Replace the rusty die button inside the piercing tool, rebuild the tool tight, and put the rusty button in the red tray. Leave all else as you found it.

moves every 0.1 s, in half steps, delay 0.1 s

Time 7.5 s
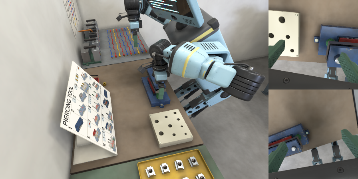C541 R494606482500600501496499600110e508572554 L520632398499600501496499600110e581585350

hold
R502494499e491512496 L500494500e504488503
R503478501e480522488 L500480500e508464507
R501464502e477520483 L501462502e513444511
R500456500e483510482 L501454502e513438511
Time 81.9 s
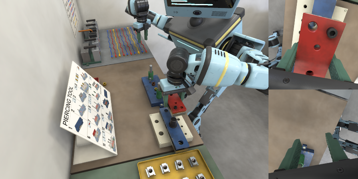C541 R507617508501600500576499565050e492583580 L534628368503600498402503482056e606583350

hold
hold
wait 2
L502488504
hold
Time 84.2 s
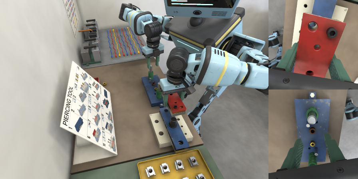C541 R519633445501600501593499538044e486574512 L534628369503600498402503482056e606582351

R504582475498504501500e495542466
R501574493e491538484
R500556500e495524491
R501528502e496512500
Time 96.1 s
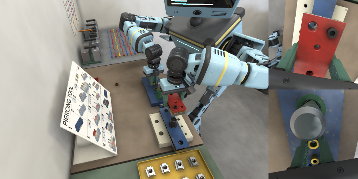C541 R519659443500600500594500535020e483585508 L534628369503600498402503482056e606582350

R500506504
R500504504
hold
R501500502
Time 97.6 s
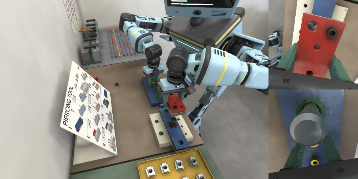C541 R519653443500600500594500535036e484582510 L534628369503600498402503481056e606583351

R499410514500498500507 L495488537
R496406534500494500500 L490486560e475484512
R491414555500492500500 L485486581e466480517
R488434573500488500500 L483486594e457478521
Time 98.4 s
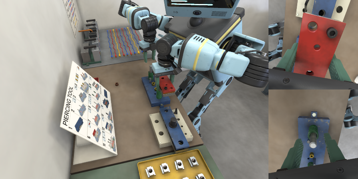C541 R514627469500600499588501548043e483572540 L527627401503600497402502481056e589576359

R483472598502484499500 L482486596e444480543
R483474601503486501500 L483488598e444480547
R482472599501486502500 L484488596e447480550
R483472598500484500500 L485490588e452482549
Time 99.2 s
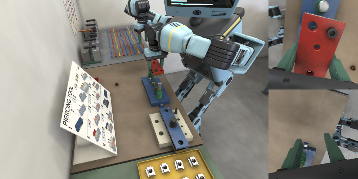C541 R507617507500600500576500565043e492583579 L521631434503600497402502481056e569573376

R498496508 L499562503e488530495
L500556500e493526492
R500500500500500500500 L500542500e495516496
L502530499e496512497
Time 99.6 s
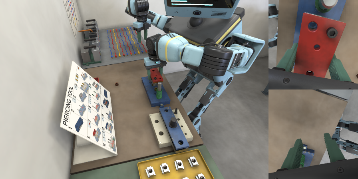C541 R507616508500600500576500565043e492584580 L521644434502600497402502481056e567579375

R503500501 L503524501e496514497
L500510500e499506498
hold
L500488500501500502500
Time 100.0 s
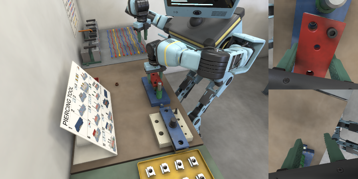C541 R507617508500600500576500565043e492584580 L521649434503600497402502482056e566581375

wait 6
L500490500
hold
hold
hold
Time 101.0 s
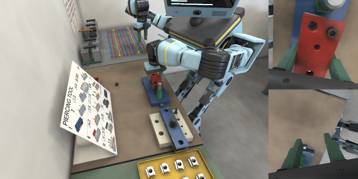C541 R507617508500600500576500565043e492584580 L521649434502600498402502482056e566582375

L503498501
L503508501
L503510501
L503508501
L503512501
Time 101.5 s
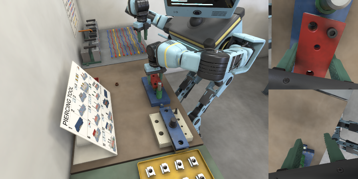C541 R507617508500600500576500565043e492584580 L521652434502600498402501482056e566583374

L500518500
L500520500
L501518502
L503514501e494506506
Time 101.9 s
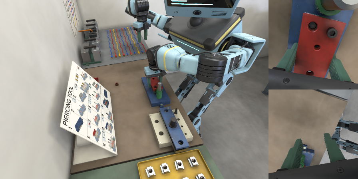C541 R507617508500600500576500565043e492584580 L521658434502600498402502482056e565587374

L501506502e496502505
L501498502e497500504
Le499498503
hold
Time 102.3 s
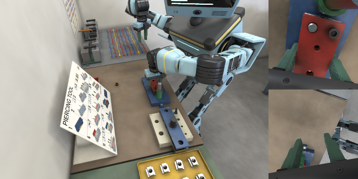C541 R507617508500600500576500565043e492584580 L521660434502600497402501482056e564587374

L500494500501500497500
hold
hold
L500504500500500500519
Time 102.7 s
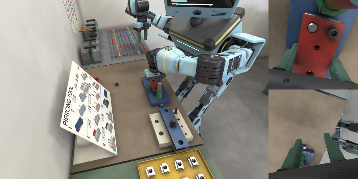C541 R507616508500600500576500565043e492584580 L521660434502600497402502482056e564587375

hold
hold
hold
hold
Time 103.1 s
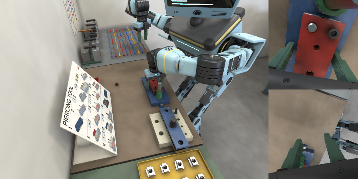C541 R507617508500600500576500565043e492584580 L521660434502600497402502482075e564588375

hold
L503478501
L503450501
L500418500e514456501
L501400497e520444503
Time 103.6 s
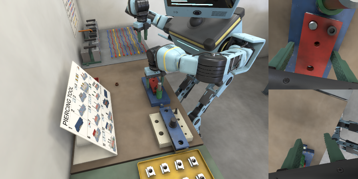C541 R507617508500600500576500565043e492584580 L521653434502600498402502482075e566582375

L502396492e523446501
L506404483502502499460e530456493
L515432457507506501460
L524464432510510501466
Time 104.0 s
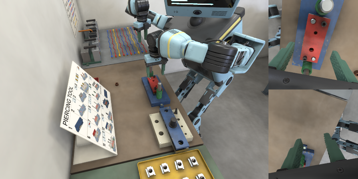C541 R507617508500600500576500565043e492584580 L522632431502600499402502483059e573574372

L530490410512512500500
L535504401513512499500
L535510398513512499500e585538435
L536512396514512501500e588536445
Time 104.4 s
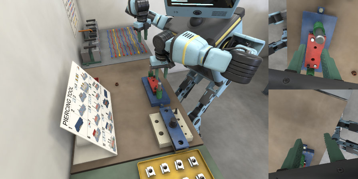C541 R507617508500600500576500565043e492584580 L529630412502600509400503491033e590581357

L537510397513512502500e589534453
L537510397512512500500e580538463
L535512398512512500500e573536471
L532518405512512500500e562532480
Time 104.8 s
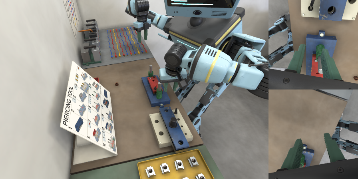C541 R507616508500600500576500565043e492584580 L537633390503598519400503501033e608589348

L523526430509508500500e545526487
L515534457504506500500e527522492
L505524484e510510497
L501508497
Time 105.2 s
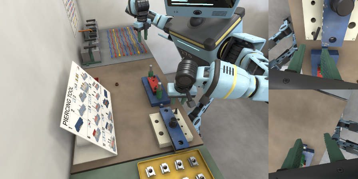C541 R507616508500600500576500565043e492584580 L542638377504597525400503507033e615593346

hold
hold
L500512500499504498496
L498524501501508497500
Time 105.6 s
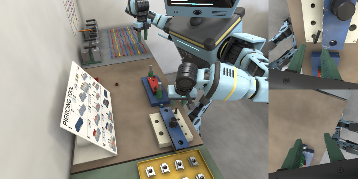C541 R507616508500600500576500565043e492584580 L542639377505597525400503507033e614593346

L497536504501508497500
L498540505499508498500
L499534507499506498500
L500526509
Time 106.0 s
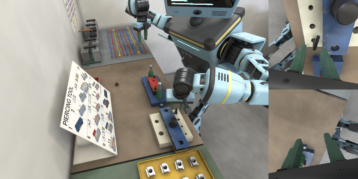C541 R507617508500600500576500565043e492584580 L542647378508597524401505514029e612596346

L501514506
hold
hold
L499500498500500500471
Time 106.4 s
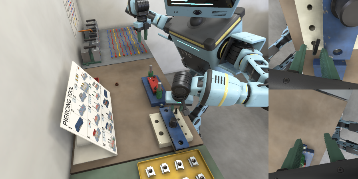C541 R507616508500600500576500565043e492584580 L542649379509597524401505514029e612597346

hold
L500500500
hold
hold
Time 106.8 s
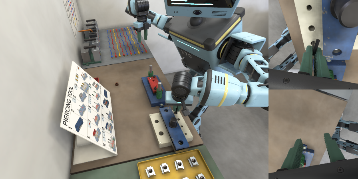C541 R507616508500600500576500565043e492584580 L542649379508597524401505514005e612597346

hold
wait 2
L500480496
L500460491
L498444488
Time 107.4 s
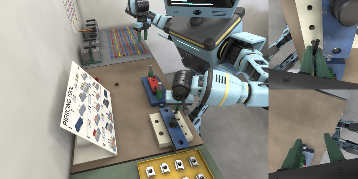C541 R507616508500600500576500565043e492584580 L542645378508597524401505514005e612596346

L497434490e500470504
L496422497e497464506
L498416508500504500500e489464509
L494436531498512501500e481466511
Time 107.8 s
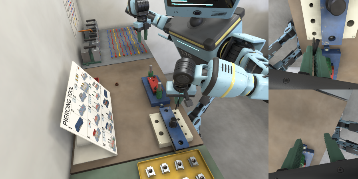C541 R507616508500600500576500565043e492584580 L541629377508597524401505515005e611589348

L489462554496522505500e468474513
L482482576494530506500
L479490591494536506500
L477494599494538506500
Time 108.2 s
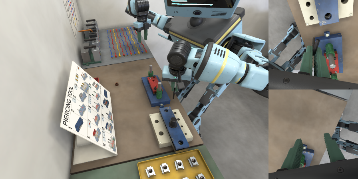C541 R507616508500600500576500565043e492584580 L538623392510598518406503535005e602584351

L476494602494540506500e432476533
L477494599492538507500
L478494597492538507500
L477494599494540506500
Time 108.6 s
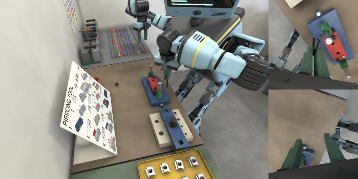C541 R507616508500600500576500565043e492584580 L532622413509599510421502561005e586579360

L477494599494538506500e431476556
L477494599493538508500
L477496595493538508500
L478500585494534506500
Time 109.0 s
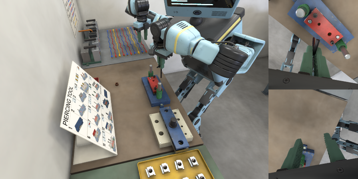C541 R507616508500600500576500565043e492584580 L527621435506600502441502581005e571575373

L484508570496528505500
L489524547497518504500
L495534523499508503500
L498524505
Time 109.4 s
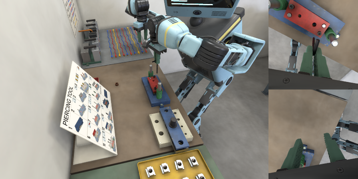C541 R507617508500600500576500565043e492584580 L524626446504600499454503589005e563576381

L500508500
L500500500500500500500
hold
hold
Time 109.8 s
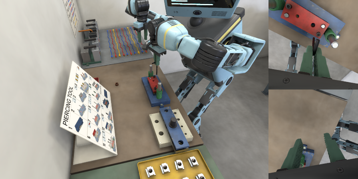C541 R507616508500600500576500565043e492584580 L524626446504600499454503589005e563577381

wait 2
L493504504
L486508508499500498500
L482512510
L484512509e490500515
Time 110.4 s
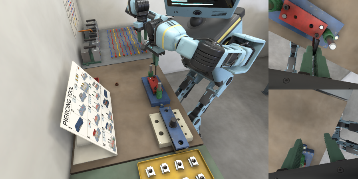C541 R507617508500600500576500565043e492584580 L522628447505600498454504589005e561578383

L491508505
L496504502
hold
L500502500
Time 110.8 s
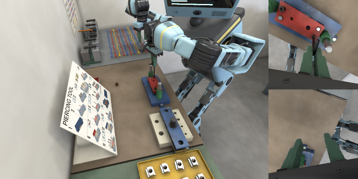C541 R507616508500600500576500565043e492584580 L521629448505600498454504589005e560578384

hold
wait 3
L500502500
hold
L502504499
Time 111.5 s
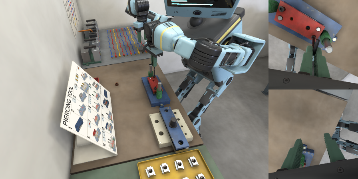C541 R507616508500600500576500565043e492584580 L521630448505600498454504589005e560578384

L502504499
L500506500
L500508500
hold
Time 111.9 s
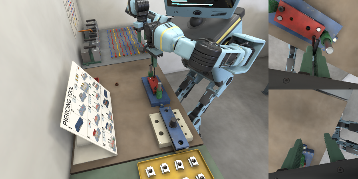C541 R507616508500600500576500565043e492584580 L521631448505600498454504589005e560579384

L500502500
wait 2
L500500500500500500540
L500500500500500500540
L500500500500500500540
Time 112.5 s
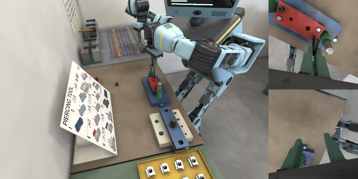C541 R507616508500600500576500565043e492584580 L521631448505600498454504589017e560579384

hold
hold
hold
L489496501498494501500
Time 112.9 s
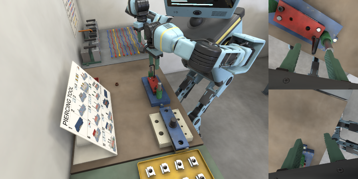C541 R507616508500600500576500565043e492584580 L521631448505600498454504589049e560579384

L470486503497482504500
L457484512498474505500
L451492527499470503500
L465500540500470500500
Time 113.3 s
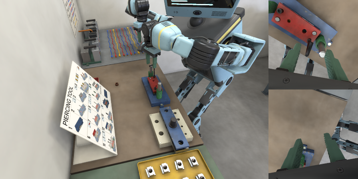C541 R507616508500600500576500565043e492584580 L514629449503600498442503581049e557577390

L492502548500472500500
L519500539500472500500
L545500519500470500500
L548500487501470502500e523480471
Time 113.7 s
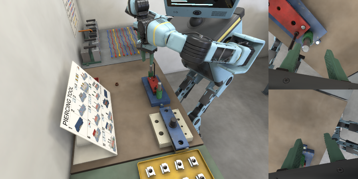C541 R507617508500600500576500565043e492584580 L514629458503600497426504567049e556575394

L535500456500470500500e533484452
L508500441500470500500e529494454
L477502442500472500500e518502470
L454502462500472500500
